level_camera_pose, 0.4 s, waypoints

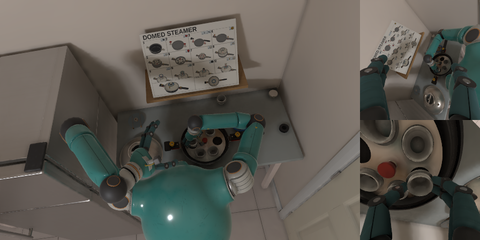R -86 1248 626, -13 99 10, -81 -5 -59, 45, tips 0 -32 146, 12 30 146, -12 30 147. L -144 744 369, 47 45 76, 37 68 -64, 126, tips 0 75 145, 12 -74 147, -12 -74 147. Base. Camera 2178, -10 85 52, 99 12 0
R479812407487599510419495441045t500500500i500500500m500500500 L464686342547545576537568436126t500500500i500500500m500500500 B500500500

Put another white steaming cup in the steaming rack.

R478818406487599510419495441030t500507499i500494498m500496499
